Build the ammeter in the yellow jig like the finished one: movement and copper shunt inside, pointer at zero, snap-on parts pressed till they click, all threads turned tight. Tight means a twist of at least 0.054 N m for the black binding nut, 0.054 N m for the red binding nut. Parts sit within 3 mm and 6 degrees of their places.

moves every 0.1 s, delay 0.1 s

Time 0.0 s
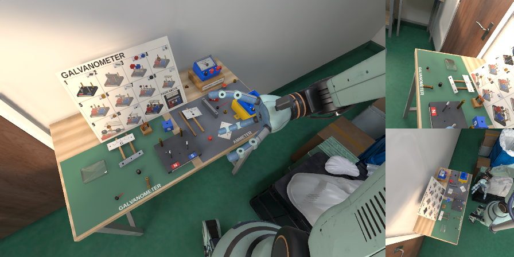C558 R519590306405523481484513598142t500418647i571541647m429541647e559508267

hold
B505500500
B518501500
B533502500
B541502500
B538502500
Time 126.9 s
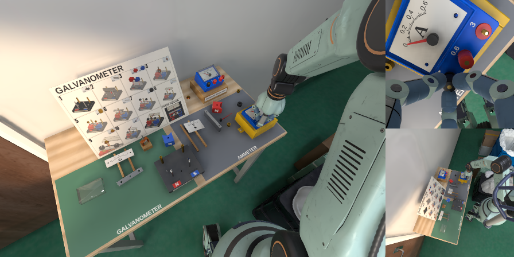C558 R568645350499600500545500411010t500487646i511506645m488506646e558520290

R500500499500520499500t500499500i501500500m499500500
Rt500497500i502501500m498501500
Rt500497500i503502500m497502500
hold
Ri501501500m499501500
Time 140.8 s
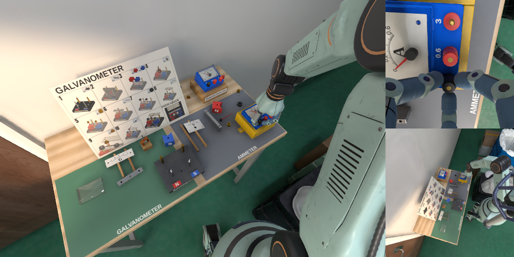C558 R568646350500600500509500400017t500483646i513508646m484508646e558521291

R500495500500447501500t500498501
R500496500500443501500i502501501
R500498501500443500500m500501500
R500498501500442500500
R500499500500442500500i501500500
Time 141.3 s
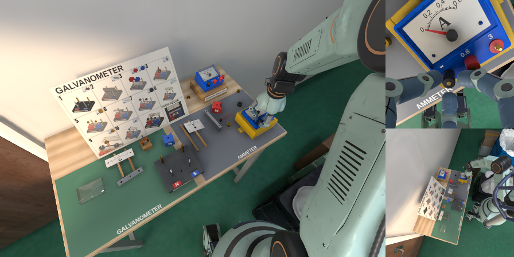C558 R568643350500600500592500462021t500481646i516509647m484509647e558520290

R500499500500442501500
R500499500500443501500
R500500500500443500500
R500500500501443500500
R500500500500442501500
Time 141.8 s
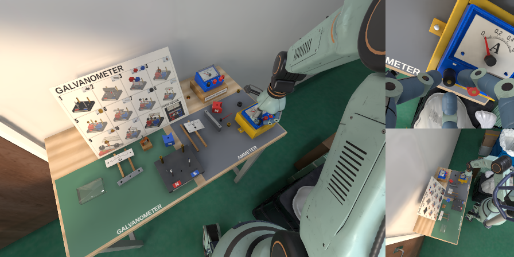C558 R568643350500600500584500555022t500481647i516509647m484509647e558520290

R500500500500443500500
R500501500500443500500
R500501500500443500500
R500501500500443500500
R500501500500442500500
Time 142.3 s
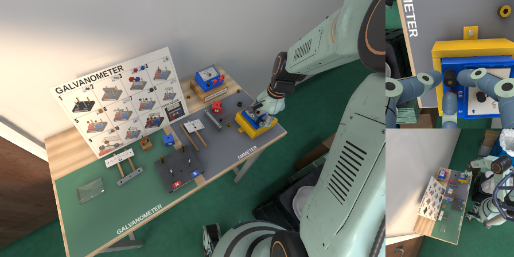C558 R568643350500600500482500598022t500481647i516509647m484509647e558520290

R500502500500442500500
R500503500500442500500
R500504500500443500500t500501500i499499500m501499500
R500504500500458500500t500505500i496498500m504497500
R500504500500481500500
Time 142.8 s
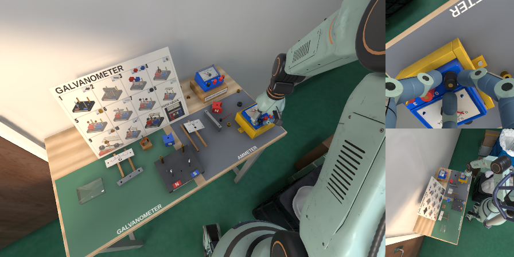C558 R568645350500600500410500543021t500482647i516509647m484509647e558520290

Rt500505500i495498500m504498500
Rt500502499i496498498m504498498
R500500500500513500500t500505497i492495496m507496496
R500501500500534500500i492495495
R500501500500548500500t500506497i491495496m508496496
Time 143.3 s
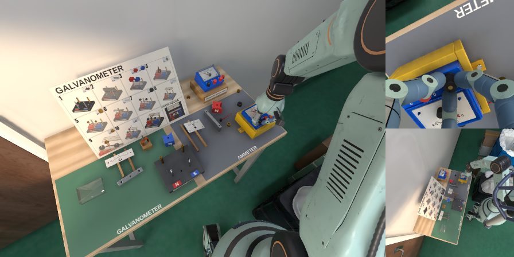C558 R568646350500600500412500548012t500486646i513507646m488507646e558521291

R500500500500551500500i491496496
R500500500500551500500t500507498i490496496m509495496
R500500500500551500500t500508497i489495494m509494495
R500500500500551500500i488495494m510494495
R500501500500551500500t500508496m508493495
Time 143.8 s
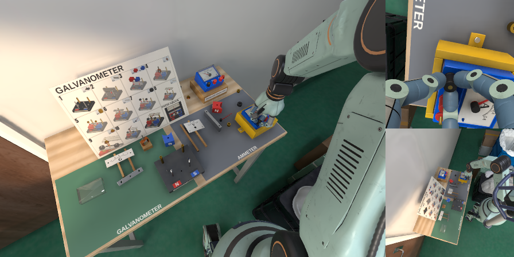C558 R568646350500600500487500599011t500487646i513506646m490508646e558521291

R500501500500539500500m507491495
R500501500499518501500
R500501500500504501500
Rt500505497i492497496m506496497
Rt500506497
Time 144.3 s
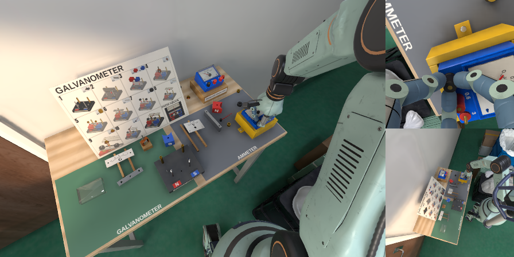C558 R568646350500600500532500595011t500487646i512507646m488506646e558521291

Rt500507497i490496495m508495496
R501501500t500511495i485493492m513492492
R501501499t500514493i482491489m516490490
R501501499500508500500t500515492i480489488m518489488
R501502499499521500500i480489487
R501502499499521500500m518488488
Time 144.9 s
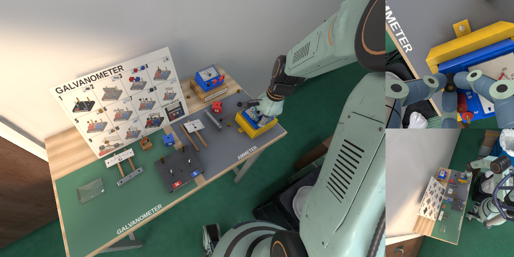C558 R568646349500600500540500592010t500488646i512507646m489506646e558520291

R501501499500511500500m517488489
R501501499
hold
hold
R501501499500504500500
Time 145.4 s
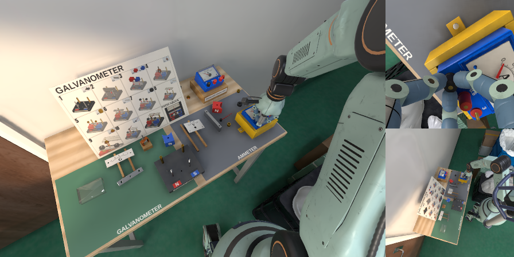C558 R568646349499600500553500585010t500488646i512506646m489506645e558521291

R501502499500512499500
R501502498499513499500
Ri479491487m516488489
hold
hold
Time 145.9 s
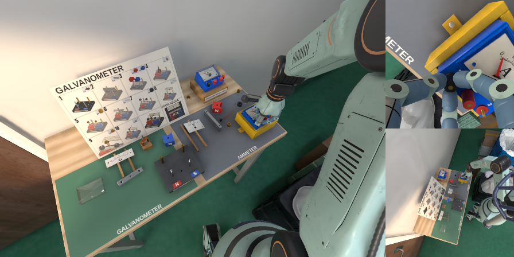C558 R568646349500600500564500577010t500488646i513506646m489506645e558521291

R501501499500512500500
R501501499500525500500
R501501499500530500500
R501502499500528500500i477493487
R501502499500518500500
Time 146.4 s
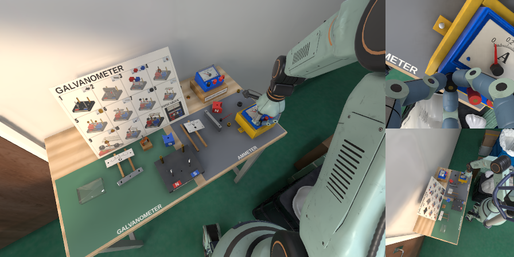C558 R568646349500600500586500551010t500488646i514504646m490507645e558520291

R501501499i475496487m514486490
hold
hold
R501501499500498500500t501511495i482494491m511490493
R501501499500496500500t500504498i493499497m503496498
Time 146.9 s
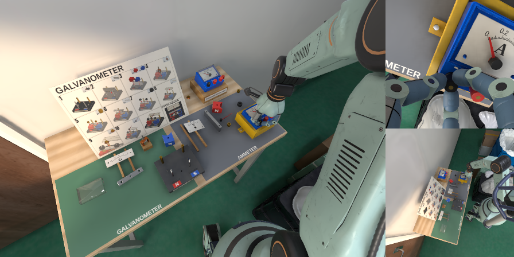C558 R568646349500600500591500542010t500488646i514504646m491507645e558520291

R501500499500493500500t500499500i501500500m499500500
R501500500500490500500t500497500i502502500m497501500
R501500500500487500500t500495500i503502500m496502500
R501499500500486500500i502502499
R500499500500491500500
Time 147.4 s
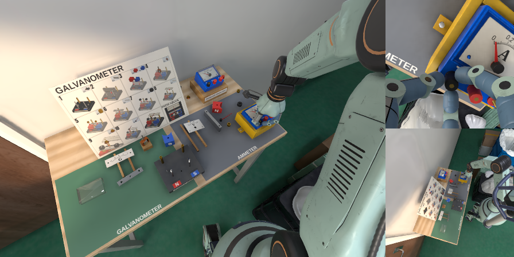C558 R568646349500600500582500558018t500484646i518505647m488509645e558520290

R500499500
R500500500500499500500i500501500m499501500
R500500500t500499500i499502500m498501500
Ri499503501m497500501
R500499500t500498500i499503500m497500501
R500497500
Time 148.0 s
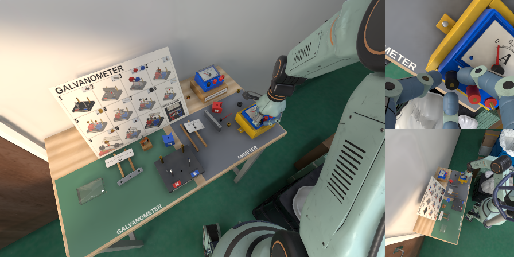C558 R568646349500600500578500563022t500481646i518508646m485510646e558520290

R500494500i499501500
R500489500
R500486500
R500486500
R500489500t500500501
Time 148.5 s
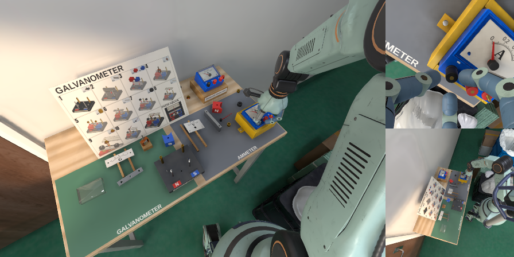C558 R568641349500600500578500563024t500480646i517510647m483510646e558518288

R500493500
hold
hold
hold
B504500500
B516500500
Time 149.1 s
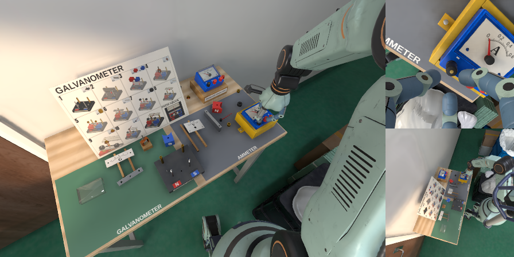C558 R568638349500600500578500562024t500480647i517510647m483510646e558517286

B532500500
B545500500
B550500500
R500501501 B547500500
B535500500
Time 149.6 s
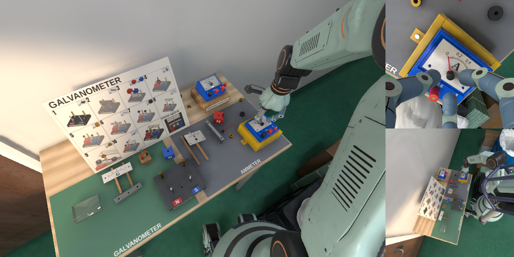C558 R568638348500600500578500562024t500480647i517510647m483510646e558517287

B518500500
hold
hold
hold
hold
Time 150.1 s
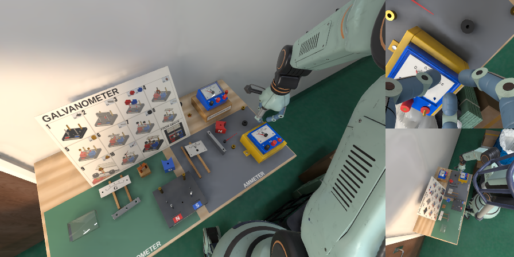C558 R568638349500600500578500563024t500480647i517510647m483510646e558517286

hold
hold
hold
R496493509505487499500t500498500i502501500m498501500
R491487520510473497500
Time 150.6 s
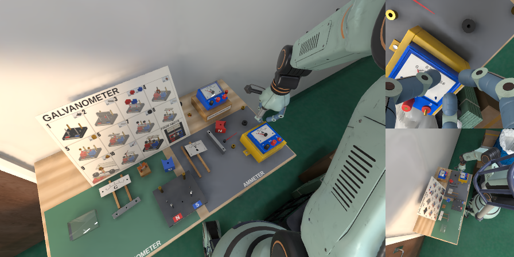C558 R568638349500600500578500563024t500480647i517510647m483510646e558517286

R488489527513462495500m498501500
R486495530515455493500
R486500532516452490500
R485502533515452488500
R485504534512452486500
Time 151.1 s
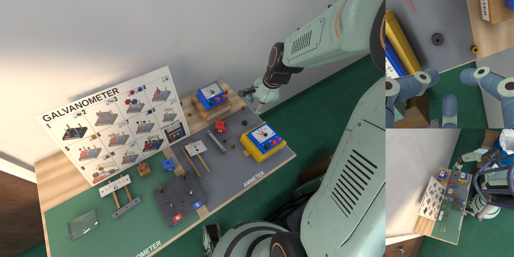C558 R562634365502596527509473596028t500478647i519511647m481511646e554516285

R485505535508452484500
R485507536504451483500
R485508537500451483500
R485510536496451483500
R485512536492452484500
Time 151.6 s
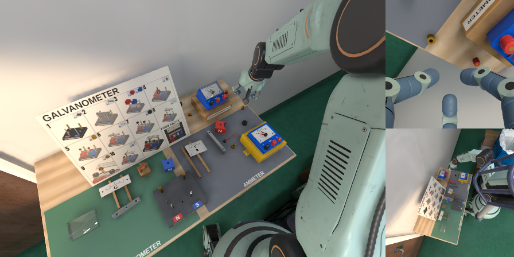C558 R554637383500593537430474567028t500478647i519511647m481511646e553523294

R486513535489453487500
R487515533486453489500
R488517531486454491500
R488519529487456494500
R490523523488461496500
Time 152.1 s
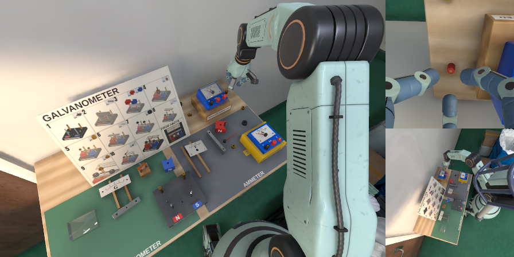C558 R546645402499599511402501480028t500478647i519511647m481511646e549551318

R494525516491468498500
R497516509496480499500
hold
R500499500
hold
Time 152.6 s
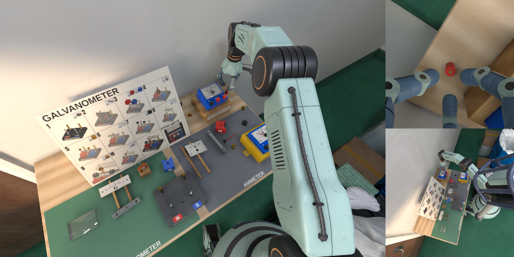C558 R544653407500600500417500444028t500478647i519511647m481511646e548565325

R500501501
R499508501
R499515500
R500516499
R500513499
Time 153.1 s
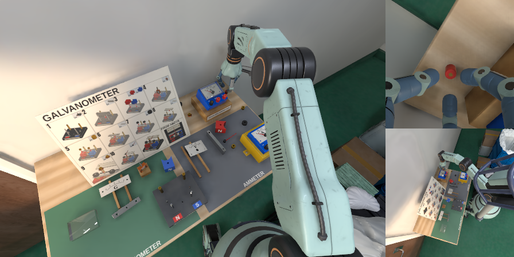C558 R544657408500600500417500444028t500478647i519511647m481511646e548567326

R500512500
R500511500
R500506500
R500502500
hold
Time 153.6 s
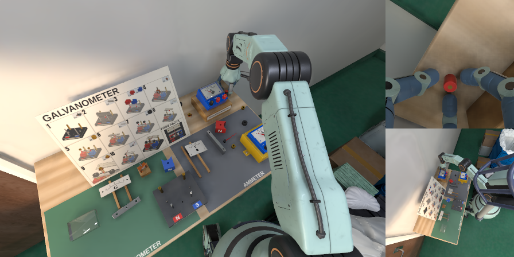C558 R544663407500600500417500444028t500478647i519511647m481511646e548569326

hold
Rt500503499i497498499m503498499
Rt500507497i492496497m507496497
Rt500506500i496498500m504498500
Ri497498501m502499501
Rt500502502i499499502m501499502
Rt500504501i497498501m503498501
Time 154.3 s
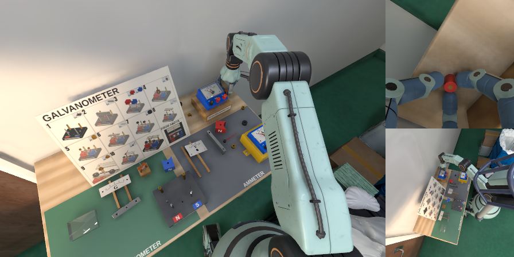C558 R544663408500600500417500444017t500484646i515509646m485509646e548570327

Rt500505500i495497500m504498500
Rt500506500i495497500m505497500
Rt500503498i496498498m503498498
Rt500506496i492495495m508495495
Rt500509494i488493492m512493492
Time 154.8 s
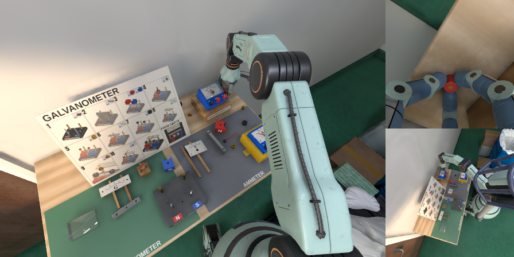C558 R544662408500600500417500444013t500487648i513507648m487508648e548569327

hold
R500499500
R500497500
R500493500
R500489500
